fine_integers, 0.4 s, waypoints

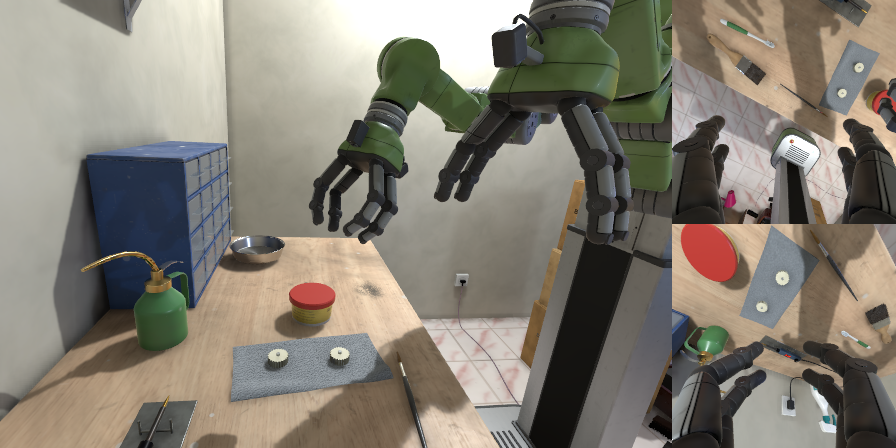R 671 276 238, 37 30 -88, -63 78 0, 43, tips 18 -30 147, 18 29 147, -18 29 147, -18 -29 147. L 524 434 309, 8 4 -100, 46 -89 0, 126, tips 18 74 147, 18 -74 147, -18 -74 147, -18 74 147. Camera 739 729 376, -12 -95 -29, -99 11 5
67056,27582,23800,-8814,25096,2265,4316,1842,-2991,14663,1842,2925,14664,-1842,2925,14664,-1842,-2949,14673,52414,43389,30883,-30285,-7466,-1328,12610,1842,7400,14657,1842,-7408,14653,-1842,-7409,14653,-1842,7408,14653

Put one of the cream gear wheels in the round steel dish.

67114,27512,13611,-8818,25104,2261,4368,1842,-2942,14656,1842,2958,14671,-1842,2958,14671,-1842,-2933,14670,52457,43378,20709,-30288,-7468,-1332,12610,1842,7401,14657,1842,-7409,14653,-1842,-7409,14653,-1842,7408,14653
